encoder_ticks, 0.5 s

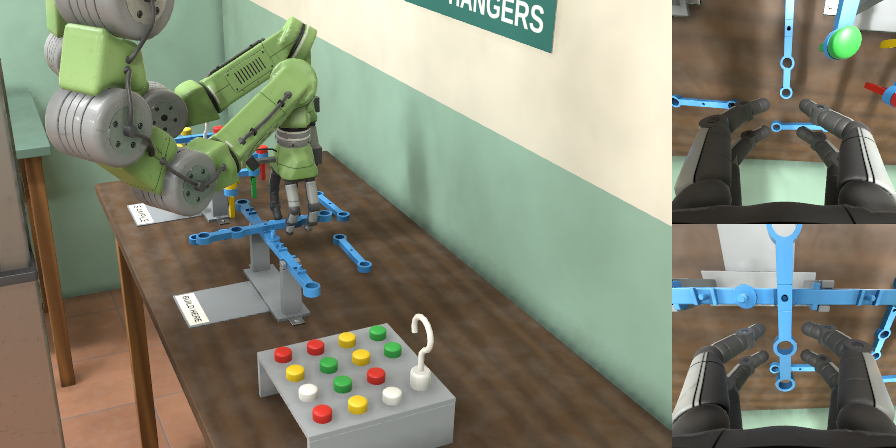R joints -34 -17 52 76 128 141 68, 388 23 943, -1 4 -100, -4 100 4, 39, tips 18 -28 146, 18 28 146, -18 28 146, -18 -27 147. L joints 8 -5 39 80 115 154 20, 481 254 960, 0 0 -100, -4 100 0, 32, tips 18 24 146, 18 -24 146, -18 -24 146, -18 24 146. Torso joints 815. Base. Camera -82 -1333 1584, 34 84 -41, 93 -38 0
1660,1852,2639,2907,3500,3653,2817,39,18,-28,146,18,28,146,-18,28,146,-18,-27,147,2138,1994,2497,2962,3356,3797,2271,32,18,24,146,18,-24,146,-18,-24,146,-18,24,146,815,0,0,2048

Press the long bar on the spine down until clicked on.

1660,1839,2677,2900,3471,3693,2787,40,18,-27,146,18,28,146,-18,28,146,-18,-27,146,2138,1994,2497,2962,3356,3797,2271,32,18,24,146,18,-24,146,-18,-24,146,-18,24,146,815,0,0,2048
